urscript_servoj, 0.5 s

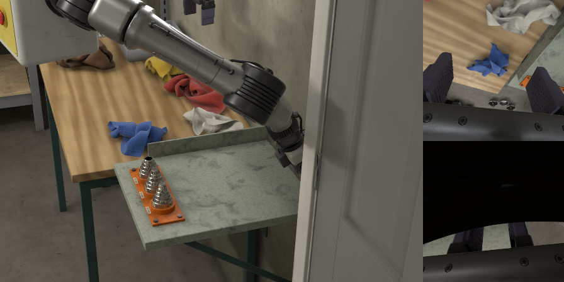R joints 56 45 -99 82 34 -45 80, 551 -327 90, 44 -9 -89, -20 -98 0, 31. L joints 62 40 -63 92 68 -98 46, 563 239 329, 0 0 -100, 0 -100 0, 94. Torso joints 565. Camera -450 -1513 1057, 45 74 -50, 86 -51 1
servoj([0.9827, 0.7911, -1.7364, 1.4381, 0.5992, -0.7844, 1.3884]) # right
rq_move(171) # right
servoj([1.0734, 0.6915, -1.1064, 1.6062, 1.1955, -1.7056, 0.8008]) # left
rq_move(0) # left
set_torso([0.565])

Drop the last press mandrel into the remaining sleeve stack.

servoj([0.9512, 0.7630, -1.7307, 1.3800, 0.5828, -0.7505, 1.3914]) # right
rq_move(231) # right
